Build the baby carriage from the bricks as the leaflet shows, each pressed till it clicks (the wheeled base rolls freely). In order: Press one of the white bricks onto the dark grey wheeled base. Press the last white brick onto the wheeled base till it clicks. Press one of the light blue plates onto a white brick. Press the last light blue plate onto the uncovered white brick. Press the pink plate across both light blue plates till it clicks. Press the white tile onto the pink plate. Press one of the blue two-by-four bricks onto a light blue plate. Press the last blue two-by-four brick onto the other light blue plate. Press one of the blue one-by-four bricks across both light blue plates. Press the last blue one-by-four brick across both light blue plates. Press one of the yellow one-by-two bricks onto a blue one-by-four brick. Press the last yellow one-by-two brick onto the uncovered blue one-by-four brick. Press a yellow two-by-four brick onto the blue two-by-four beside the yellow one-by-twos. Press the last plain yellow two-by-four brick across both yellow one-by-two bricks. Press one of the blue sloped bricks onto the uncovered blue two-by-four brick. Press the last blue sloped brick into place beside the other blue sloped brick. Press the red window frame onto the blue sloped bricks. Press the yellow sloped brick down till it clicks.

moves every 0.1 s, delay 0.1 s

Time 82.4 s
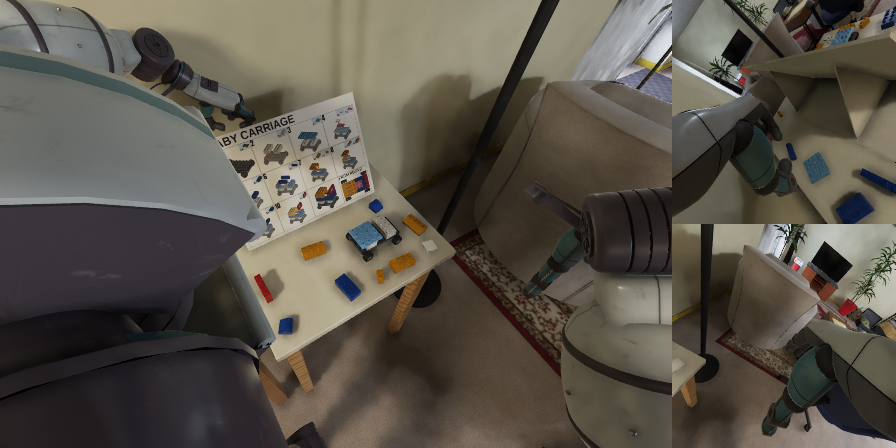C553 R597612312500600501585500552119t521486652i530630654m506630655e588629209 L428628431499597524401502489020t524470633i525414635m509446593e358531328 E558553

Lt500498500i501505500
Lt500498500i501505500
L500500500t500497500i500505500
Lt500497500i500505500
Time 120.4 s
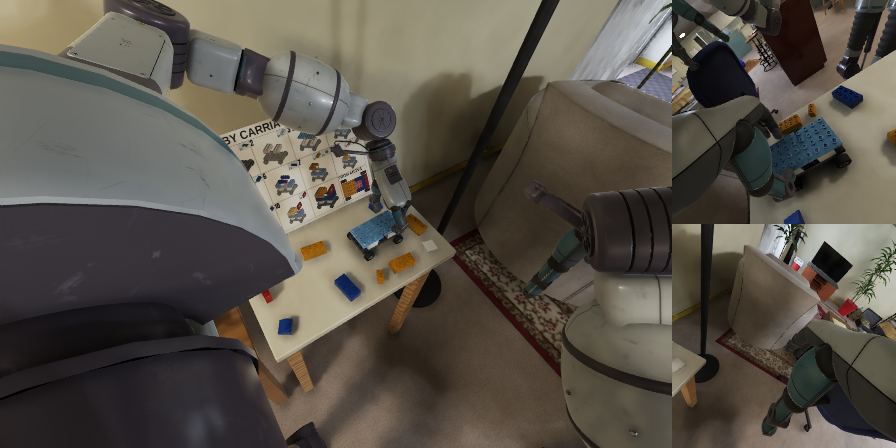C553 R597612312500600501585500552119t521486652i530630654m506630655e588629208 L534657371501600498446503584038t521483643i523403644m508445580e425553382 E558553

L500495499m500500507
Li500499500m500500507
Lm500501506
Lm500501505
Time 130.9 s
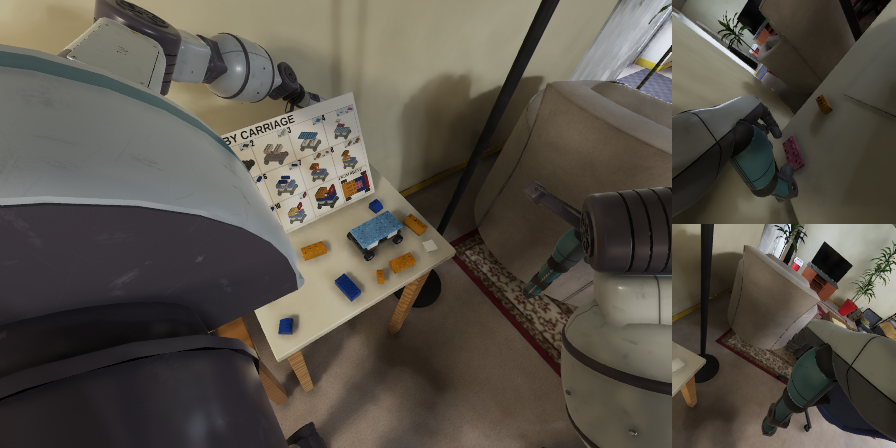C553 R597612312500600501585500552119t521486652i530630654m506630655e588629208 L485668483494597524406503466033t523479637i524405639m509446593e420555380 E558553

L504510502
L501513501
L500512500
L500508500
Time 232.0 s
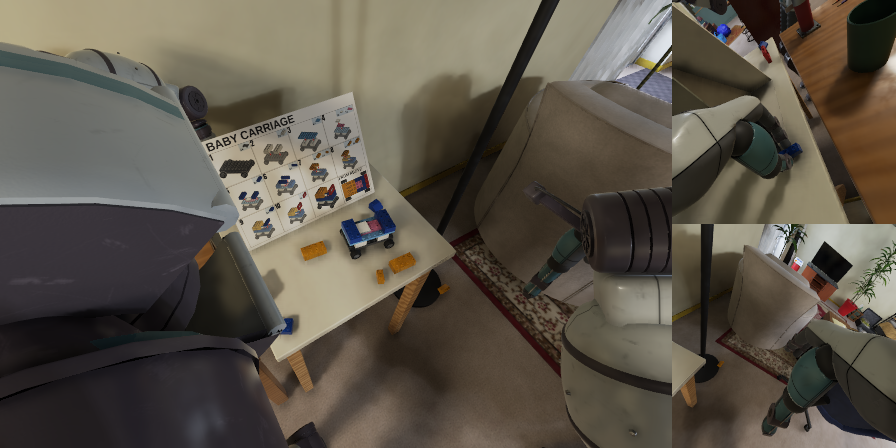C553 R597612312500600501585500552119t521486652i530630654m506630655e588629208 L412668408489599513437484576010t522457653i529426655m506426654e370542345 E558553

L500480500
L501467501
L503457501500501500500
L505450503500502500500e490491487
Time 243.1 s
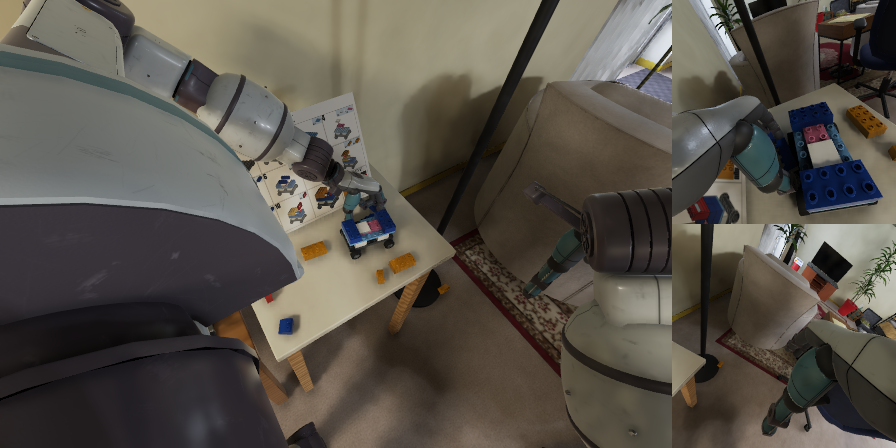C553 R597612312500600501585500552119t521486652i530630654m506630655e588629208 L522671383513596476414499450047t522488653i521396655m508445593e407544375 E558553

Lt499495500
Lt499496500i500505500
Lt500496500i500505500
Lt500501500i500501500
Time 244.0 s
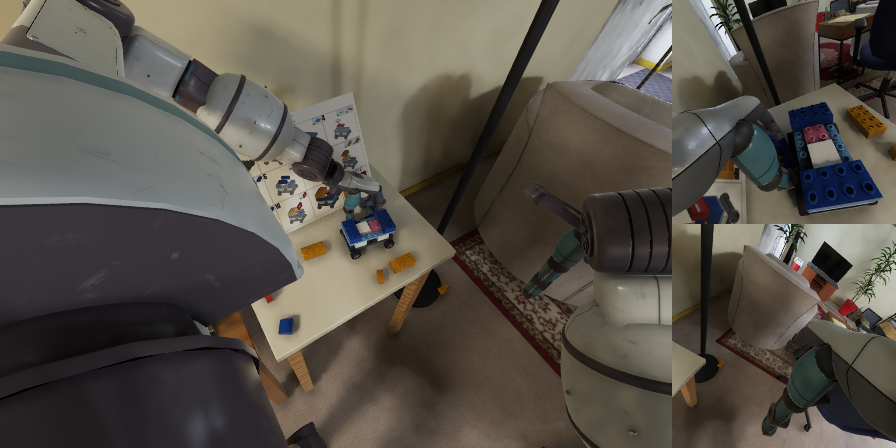C553 R597612312500600501585500552119t521486652i530630654m506630655e588629208 L522671383513596476414499450037t521482653i521403655m508446589e407544375 E558553

Lt501480497m500500496
Lm500500496
Lm500500496
hold
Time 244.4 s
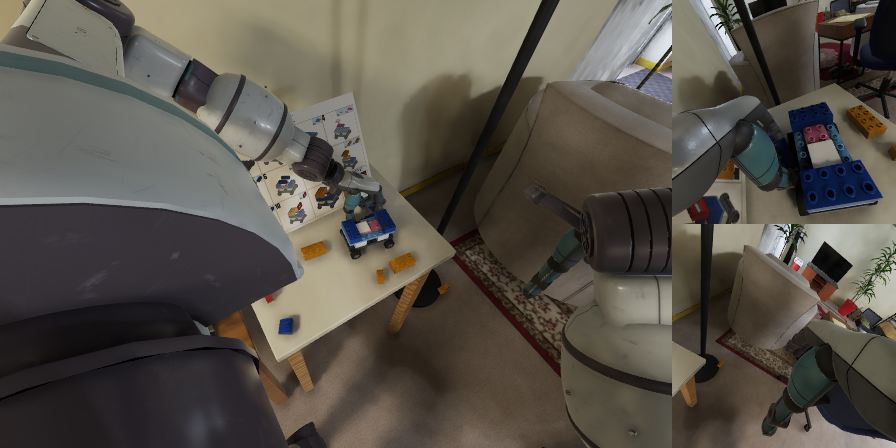C553 R597612312500600501585500552119t521486652i530630654m506630655e588629208 L522671383513596476414499450037t521482653i521403655m508446584e407544375 E558553

L500494500m500500496
L500485500
L500471501
L500461500m500498499
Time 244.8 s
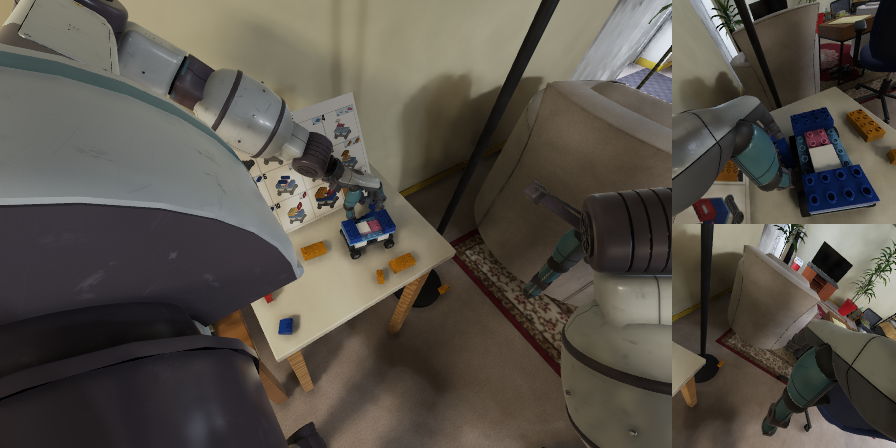C553 R597612312500600501585500552119t521486652i530630654m506630655e588629208 L522666383513596476414500450037t521481653i521403655m508446580e406542374 E558553

Re500500500 L501456498503501501500e480487489
L504459494507503504500
L509463490511506507500
L512471487513506509500
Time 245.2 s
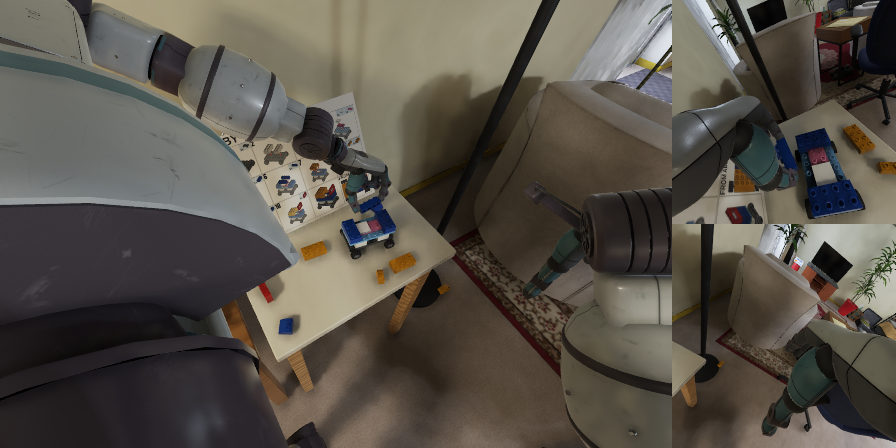C553 R597612312500600501585500552119t521486652i530630654m506630655e589629208 L523649382510598483412500452037t521481653i521403655m508444579e399537370 E558553

L514481484513506509500
L516485483514507508500
L517487482515507507500
L518490480515506507500
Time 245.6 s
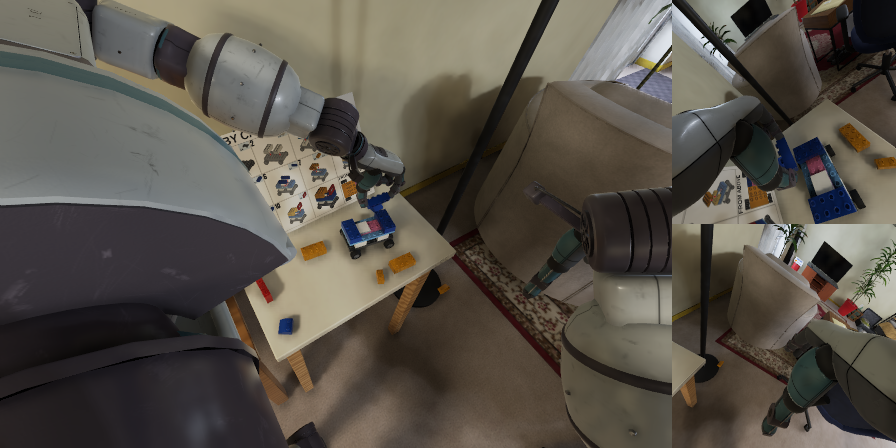C553 R597612312500600501585500552119t521486652i530630654m506630655e588629208 L528641376497600502408498461037t521481653i521403655m508444579e401537372 E558553

L518491479515506507500
L518493478515507507500
L518496478515507507500
L517497477516506507500
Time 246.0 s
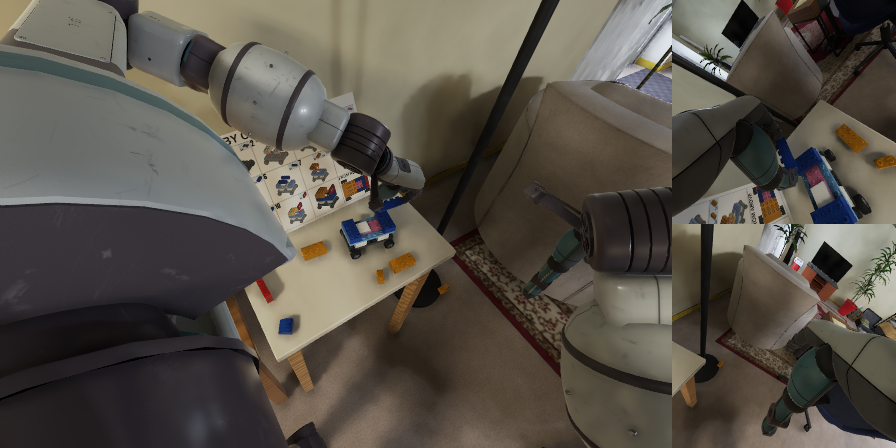C553 R597612312500600501585500552119t521486652i530630654m506630655e588629208 L535638369488596524405496469037t521481653i521403655m508444579e411542377 E558553

L517498477516506506500
L516499476516506506500e543518514
L515501475516506506500
L514502475516507505500
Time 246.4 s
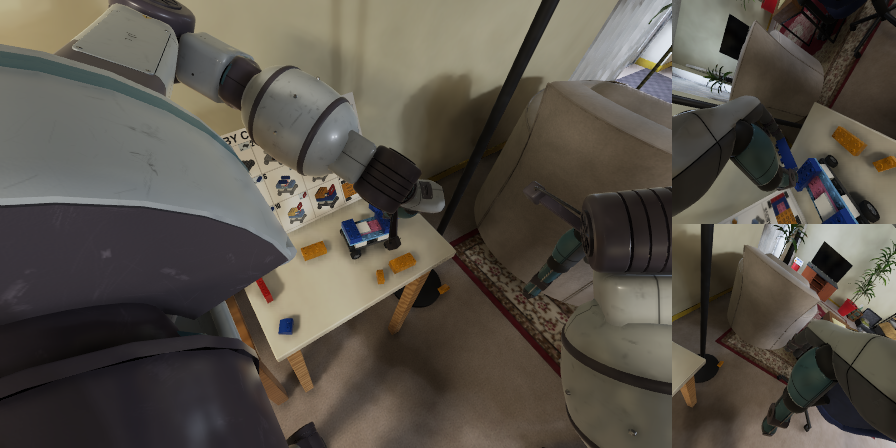C553 R597612312500600500585500552119t521486652i530630654m506630655e589629208 L542637360484587546403494476037t521481653i521403655m508444579e428551383 E558553

L511505474516507505500
L509505473516506505500
L506507473517506504500e547527501
L502510474517506504500e543527498
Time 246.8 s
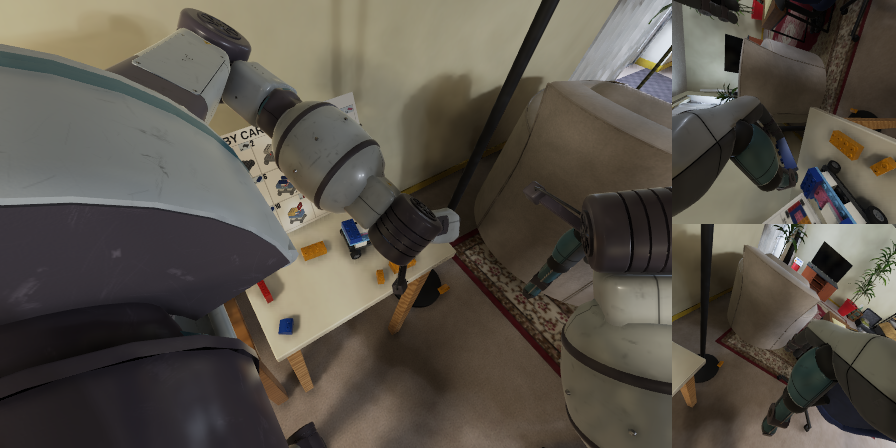C553 R597612312500600500585500552119t521486652i530630654m506630655e589629208 L547638350484573566402493484037t521481653i521403655m508444579e447561386 E558553

L493513474515506503500e534527495
L482517473513505503500e522528494
L469520477509503502500e505524493
L459521483e488516494
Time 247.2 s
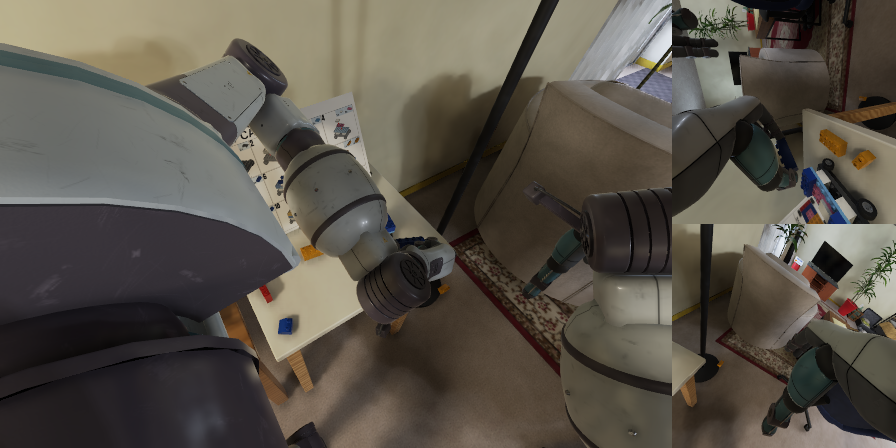C553 R597612312500600500585500552119t521486652i530630654m506630655e588629208 L542643340487557581401491490037t521481653i521403655m508444579e460572384 E558553

L453523490e474508496
L451524494e468504497
L451523498500500500500e465500497
L452524500e465498496
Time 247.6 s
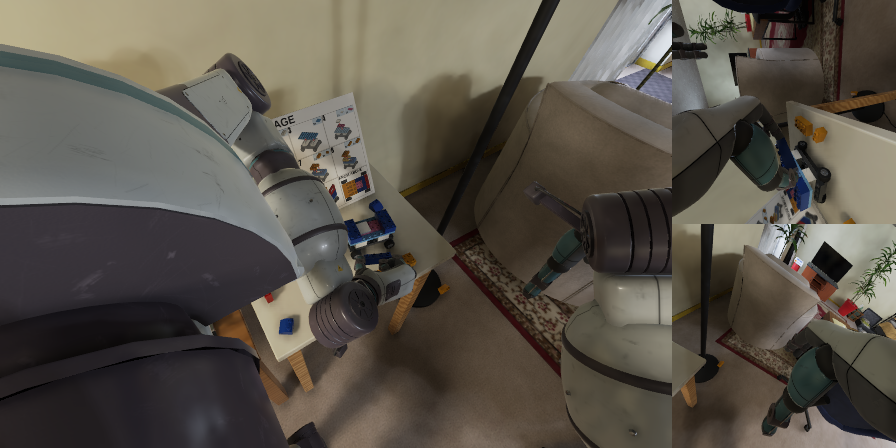C553 R597612312500600501585500552119t521486652i530630654m506630655e589629208 L523652336487556582401491491037t521481653i521403655m508444579e452577382 E558553

L455525502e468497496
L460527502e467501493
L470526502e473505492
L483522501
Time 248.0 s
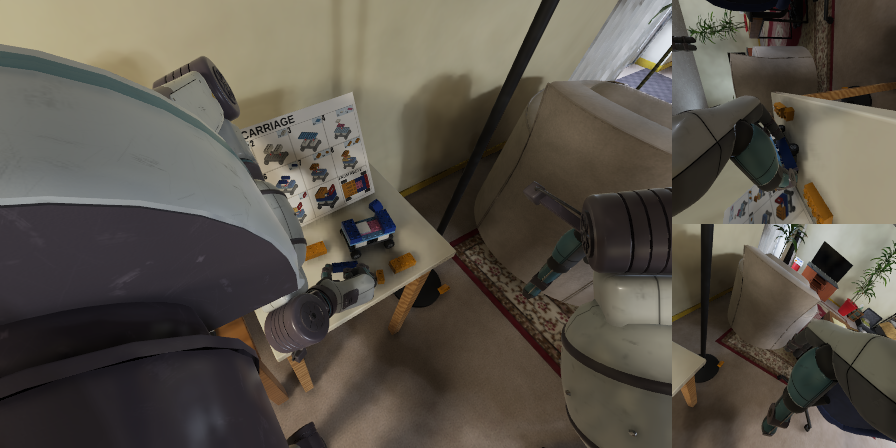C553 R597612312500600501585500552119t521486652i530630654m506630655e588629208 L505663336487556582401491491037t521481653i521403655m508444579e438576380 E558553

L494515501
L499507500
hold
hold
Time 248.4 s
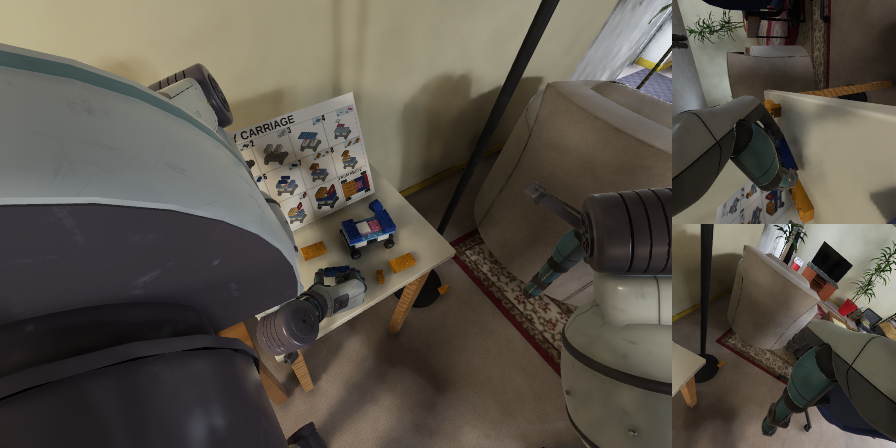C553 R597612312500600501585500552119t521486652i530630654m506630655e588629208 L502668336487556582401491491037t521481653i521403655m508444579e434578378 E558553

hold
L500499500499499500500
L500500500499498500500
L500503500
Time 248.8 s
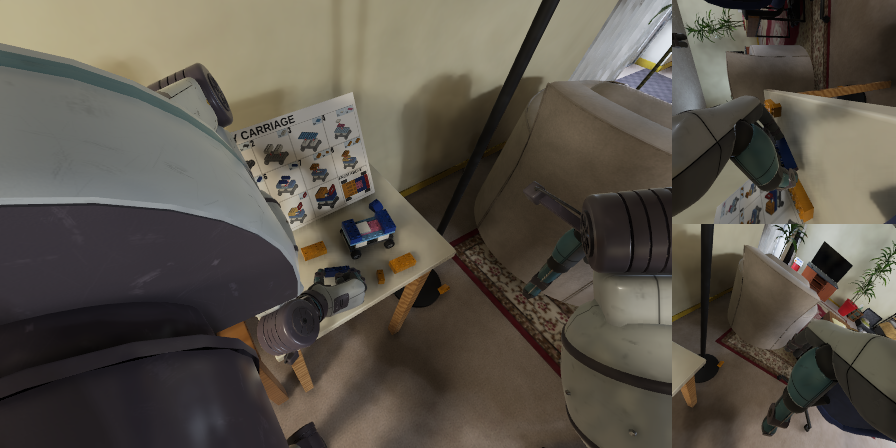C553 R597612312500600501585500552119t521486652i530630654m506630655e589629208 L502668336487556581401491490037t521481653i521403655m508444579e435578378 E558553

L500506500
L500506500
L500505500
L500504500
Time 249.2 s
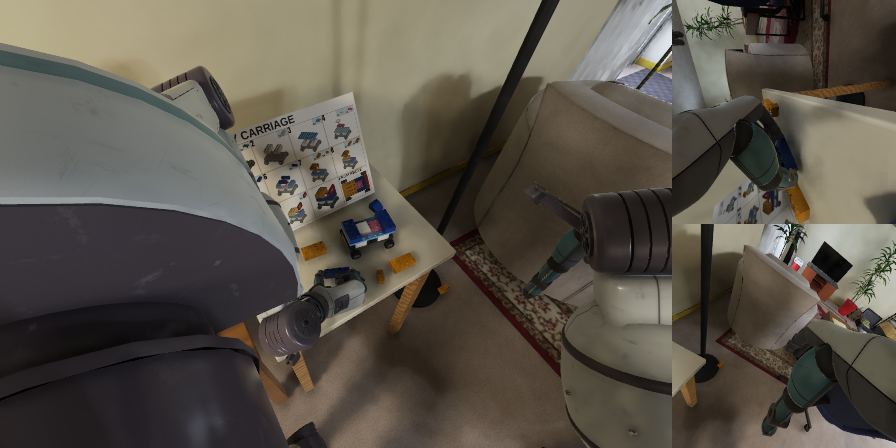C553 R597612312500600501585500552119t521486652i530630654m506630655e588629208 L502670336486556581401491489037t521481653i521403655m508444579e435579378 E558553

hold
L501501500
hold
hold
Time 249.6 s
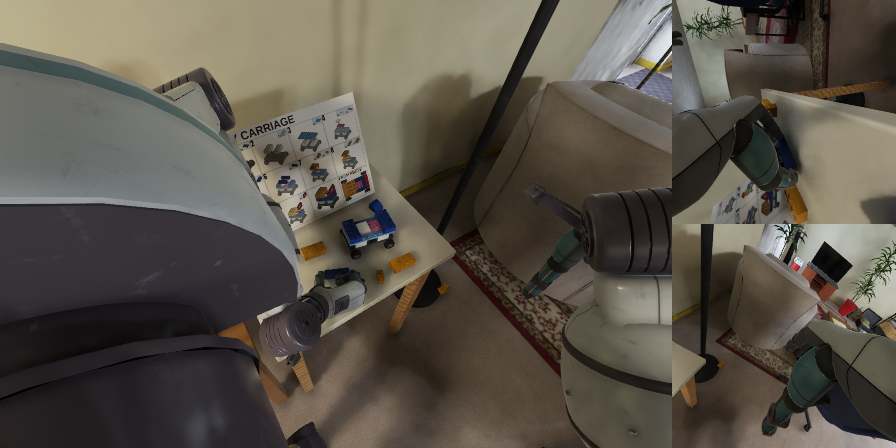C553 R597612312500600501585500552119t521486652i530630654m506630655e588629208 L502671336486556581401491489037t521481653i521403655m508444579e436580378 E558553

hold
hold
L500499500
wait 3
Lt501490499i501510499
Lt499500500i500501500
Lt500501500i500499500
hold
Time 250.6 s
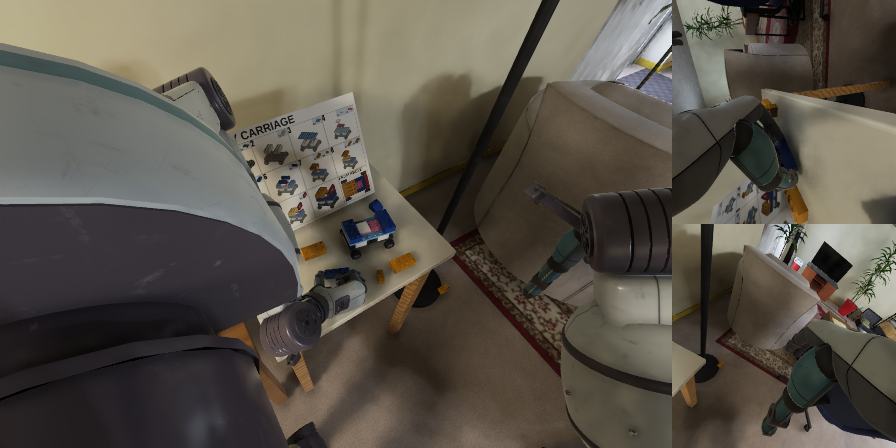C553 R597612312500600501585500552119t521486652i530630654m506630655e588629208 L502670336486556581401491489040t521483653i521402655m508444579e436580378 E558553

Lt501500500i500499500
Lt500501500i500499500
Lt500505500i500495500m500500501
Lt500508500i500492500m500501506
